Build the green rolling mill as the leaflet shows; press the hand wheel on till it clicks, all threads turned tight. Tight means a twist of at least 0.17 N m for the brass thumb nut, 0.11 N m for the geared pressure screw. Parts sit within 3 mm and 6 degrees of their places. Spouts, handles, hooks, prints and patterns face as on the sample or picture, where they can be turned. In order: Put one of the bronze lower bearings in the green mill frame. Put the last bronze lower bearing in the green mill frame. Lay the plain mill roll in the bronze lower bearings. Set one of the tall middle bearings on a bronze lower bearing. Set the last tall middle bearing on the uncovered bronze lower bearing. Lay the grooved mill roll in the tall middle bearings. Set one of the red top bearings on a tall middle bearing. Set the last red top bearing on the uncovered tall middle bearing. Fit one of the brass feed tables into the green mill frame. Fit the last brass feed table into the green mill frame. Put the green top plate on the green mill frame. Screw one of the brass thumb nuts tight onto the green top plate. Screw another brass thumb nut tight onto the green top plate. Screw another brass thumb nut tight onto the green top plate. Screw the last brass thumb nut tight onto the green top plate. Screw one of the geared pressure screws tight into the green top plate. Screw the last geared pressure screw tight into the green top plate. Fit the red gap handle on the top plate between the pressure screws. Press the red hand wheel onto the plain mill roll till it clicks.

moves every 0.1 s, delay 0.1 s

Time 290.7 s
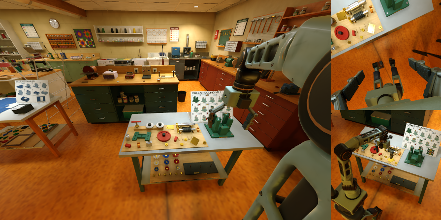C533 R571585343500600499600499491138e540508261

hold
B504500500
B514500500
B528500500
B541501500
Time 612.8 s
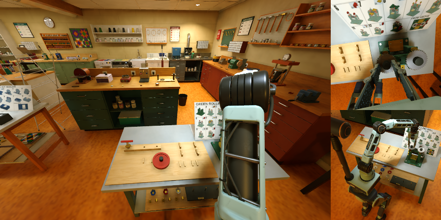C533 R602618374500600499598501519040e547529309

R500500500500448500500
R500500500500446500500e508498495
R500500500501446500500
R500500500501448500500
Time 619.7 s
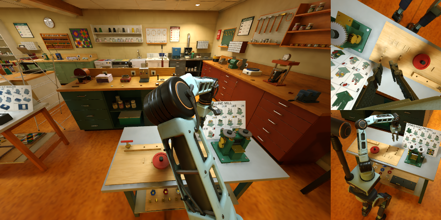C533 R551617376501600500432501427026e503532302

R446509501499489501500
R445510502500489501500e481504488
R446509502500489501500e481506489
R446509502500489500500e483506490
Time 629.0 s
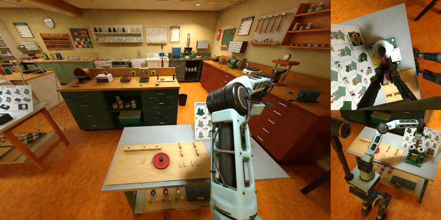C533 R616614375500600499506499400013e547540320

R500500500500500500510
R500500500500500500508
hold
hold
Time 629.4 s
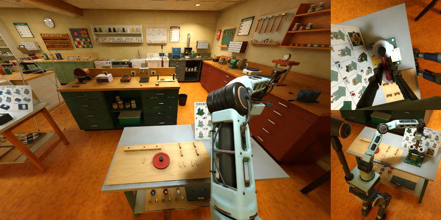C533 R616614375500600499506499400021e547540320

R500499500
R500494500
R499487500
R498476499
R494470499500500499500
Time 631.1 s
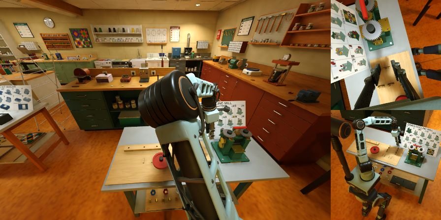C533 R568618368524597501507500400038e502528295

R452520492500500494500
R452521493500500494500
R453521493500500494500e463521484
R452521492500499494500
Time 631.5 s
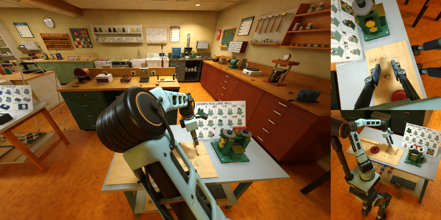C533 R544628364535594502507500400038e486533287

R452520492500499494500
R453521493500500494500
R453521493501500494500
R451521493501500494500
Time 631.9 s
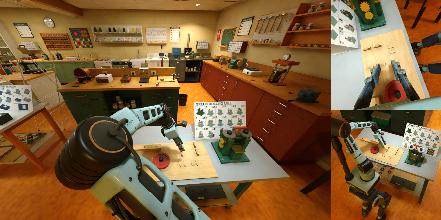C533 R523637361544590503508499400038e471544279

R452520492500500494500
R454521493500499494500
R457520493500499494500e480532488
R463516494500500495500
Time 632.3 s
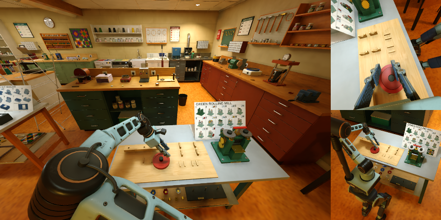C533 R505645358552585504508500400038e460557272

R473512496500500497500
R484508498500500499500
R493504499500500500500
hold
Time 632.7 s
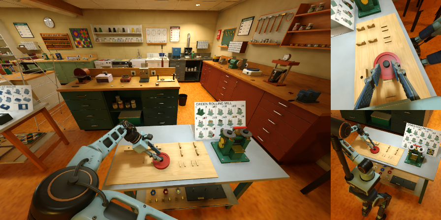C533 R490652356558581504508499400038e455566270

hold
hold
R504505500
R508510500
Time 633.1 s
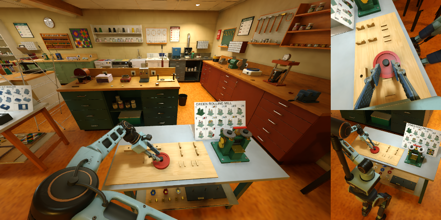C533 R489653356558581504508499400038e455566270

R510513501
R511514501501500500500
R509511501
R504506500
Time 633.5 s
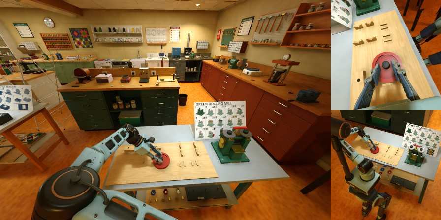C533 R493657356558581504508500400038e455568271

hold
R501501500
R500500500500500500474
R500500500
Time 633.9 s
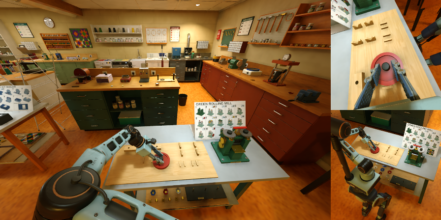C533 R494660356558581505508500400038e455569271

hold
hold
hold
hold
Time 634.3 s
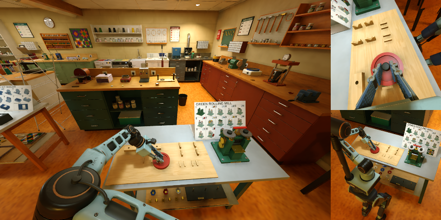C533 R494660356558581505508500400026e455569271

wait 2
R500496500
R500490500
R501479500
R501472500
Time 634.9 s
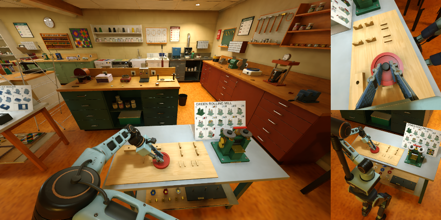C533 R494658356558581505508500400025e455568271

R500468500
R499466500
R499466500e505487495
R500467500e505488495
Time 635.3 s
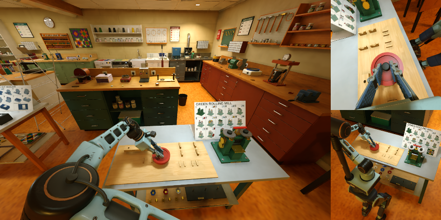C533 R494645356558582505508500400025e458560269

R500468500e506488496
R500467500e506487497
R500468500e507487497
R500468500e507487498
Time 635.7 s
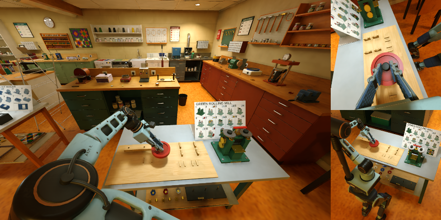C533 R494632356558582505508500400025e460554267

R500467500e507488498
R500467500e507488499
R501468500e507489499
R500470500e507490500
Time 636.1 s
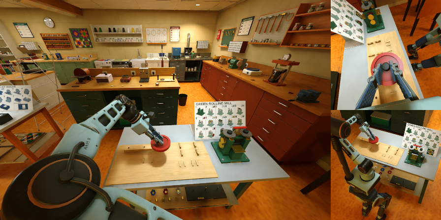C533 R494616356558581505508500400025e464549266

R500478500e505493500
R500486500e503496501
R500493500e501499501
hold
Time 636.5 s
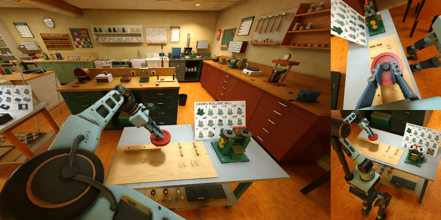C533 R494606356558581505508500400025e466545265

hold
hold
B500499500
B501497500
B501493500
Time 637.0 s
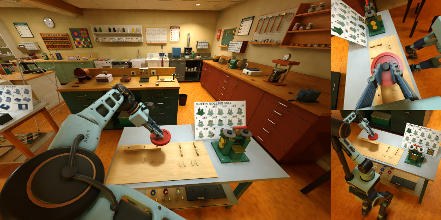C533 R494606356558581505508500400025e466545265

B502489500
R501499500 B502486500
B503483500
B504480500
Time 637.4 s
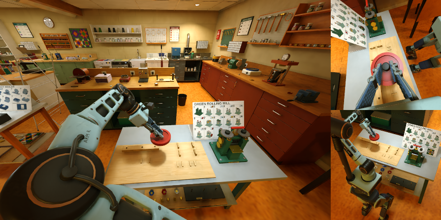C533 R494606356558581505508500400025e467545265

B504477500
B504473500
B505471500
B506469500
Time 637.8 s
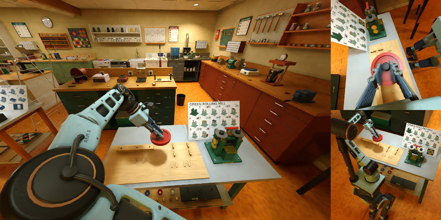C533 R495606356558581505508500400025e466545265

B506467500
B506465501
B506463501
B506463500
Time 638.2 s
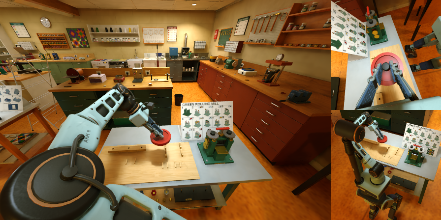C533 R495606356558581505508500400025e468545265

B506463500
B507462500
B507462500
B507462500
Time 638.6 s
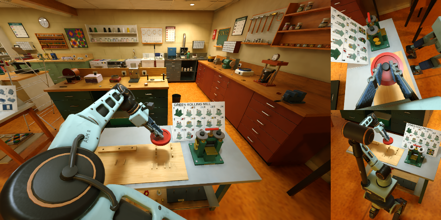C533 R495606356558581505508500400025e468545266

B506464500
B506463500
B506465500
B506467500
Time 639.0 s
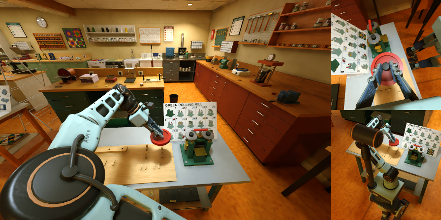C533 R495606356558581505508500400025e466545265

B506469500
B505470500
B505473500
B504476500
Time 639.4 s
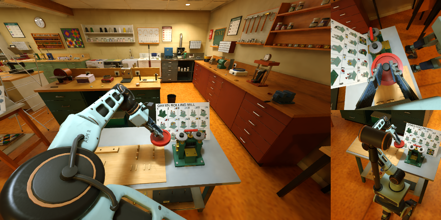C533 R494606356558581505508500400025e466545265

R500500500 B503479501
B503482501
R500499500 B503485500
B502489499
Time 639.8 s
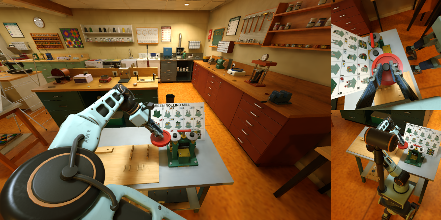C533 R495606356558581505508500400025e467545266

B501492500
R499499499 B501495500
hold
hold
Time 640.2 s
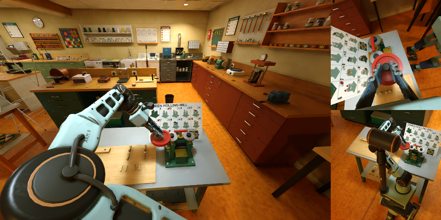C533 R494606356558581505508500400025e466545266

hold
hold
hold
R500495500
R502489500500500501500
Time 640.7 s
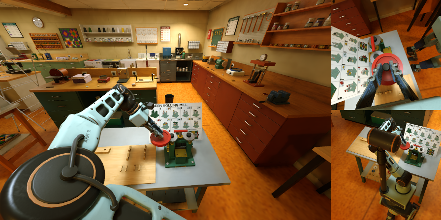C533 R495606356558581505508500400025e466545265

R508484501500500505500
R516482503499500510500
R524482505499501516500
R531483506499501520500
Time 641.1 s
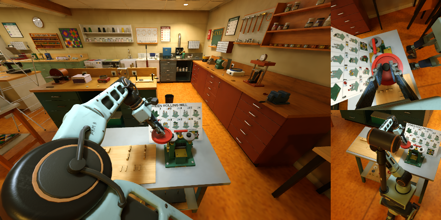C533 R498600357552586504508500400025e471539266

R534486506499500522500
R535488507498500523500
R535490508498500523500
R536492508498501524500
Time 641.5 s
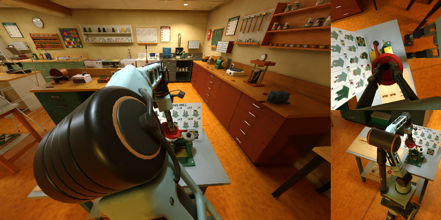C533 R510595359525597503507501400025e490523271

R536492507499501524500
R536493507499500523500
R536495507499500523500
R536499508499501523500
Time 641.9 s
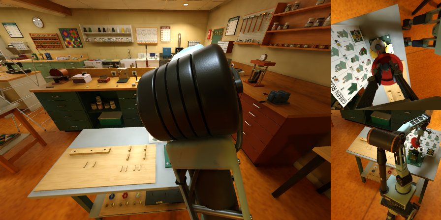C533 R528591363484599499507500400025e510517280

R537509508499501523500e529515547
R538518508498501523500
R538524508498500523500
R538524507499500523500
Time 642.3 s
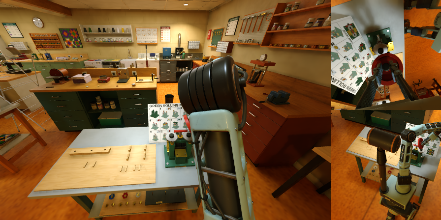C533 R542594366454589497506500400025e524523300

R535523505499501521500e553531537
R531522505498501519500e555528526
R522521504499501514500e545522515
R514522502500501508500e532515508
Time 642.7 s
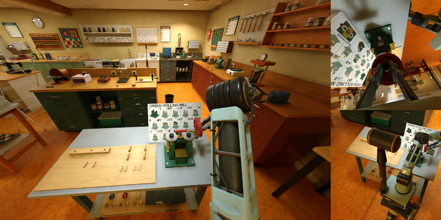C533 R558605369425565494507499400025e547536317

R507521501500501504500e522510504
R505521501500501502500e517507502
R503522500500500501500e515506501
R501521499e513505500
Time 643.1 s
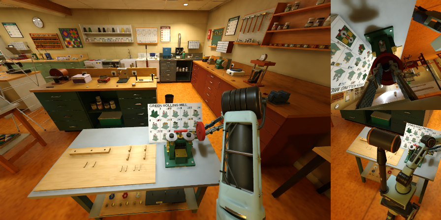C533 R563614370419558495506499400025e558542319

R500522500e511505500
R500522500e508507503
R500522500
R500522500
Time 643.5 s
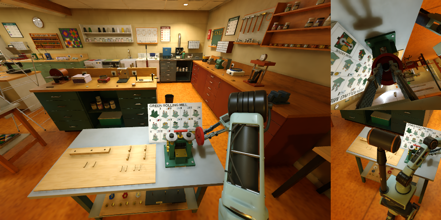C533 R563625370419558494506499400025e562544320

R500522500
R500522499
R500522500
R501522500
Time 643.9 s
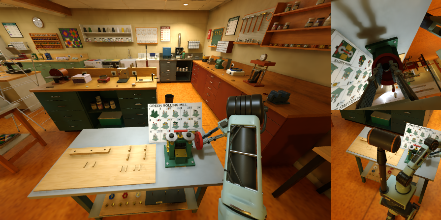C533 R563634370419558494506499400025e564549323

R501522500
R500520500
R500517500
R500511500
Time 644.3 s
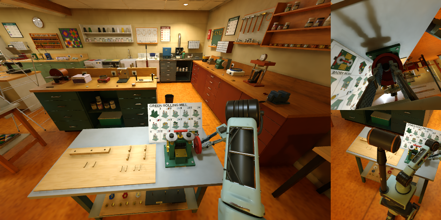C533 R563645369419558494506499400025e566554325

R500506500
hold
hold
hold
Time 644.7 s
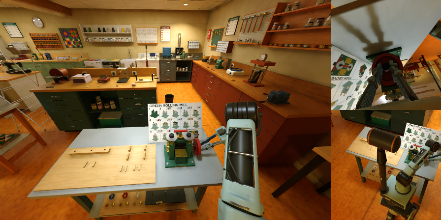C533 R563649370419558494506499400025e566556326

R497499500500500501500
R493500501
R491500501
R492500501
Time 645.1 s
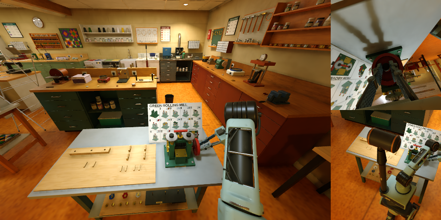C533 R561649370419558495506499400025e566556326

R494499500
R495499500
R495499499
R493499499500499501500
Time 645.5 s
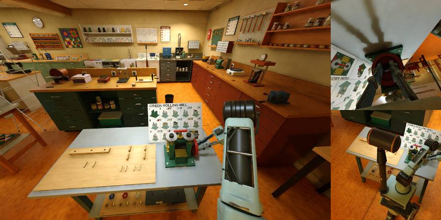C533 R558649370419558495506499400025e564555326

R491499499
R492499499
R494499499
R495499500
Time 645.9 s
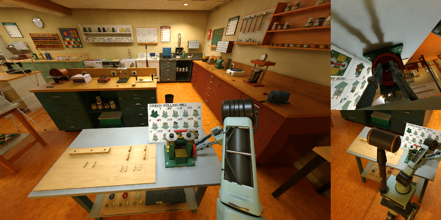C533 R555649370419558494507499400025e562554326

R495498500
R495498500
R495498499
hold
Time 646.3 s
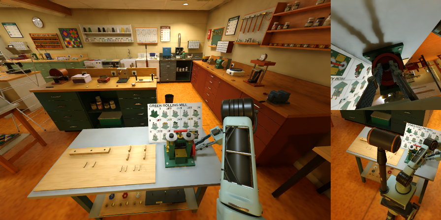C533 R554649370419558494507499400025e561553326

hold
R497498500
R499498500
R501498500500500501500
R502498500
Re498502502
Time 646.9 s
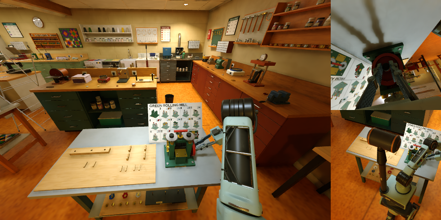C533 R554649370419558494507499400025e562553326

hold
R502498500
hold
hold
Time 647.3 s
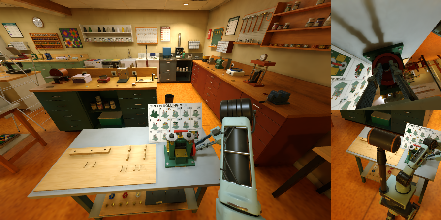C533 R555649370419558494507499400025e561554327

R501499500500500500510
R501499500500500500509
hold
hold
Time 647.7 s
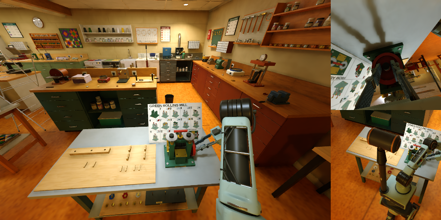C533 R555649370419558494507499400034e561554327

hold
R502498500
R507495500
R514490500
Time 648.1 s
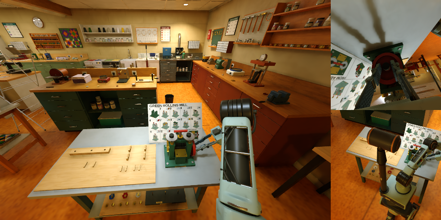C533 R556649370419558494507499400034e561554327

R520486501
R522483502
R521481501
R517475501
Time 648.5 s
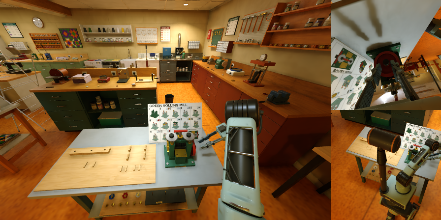C533 R563643370419558494507499400034e565554325

R514469501
R508466501
R503465500e503484488
R500473500e504486488
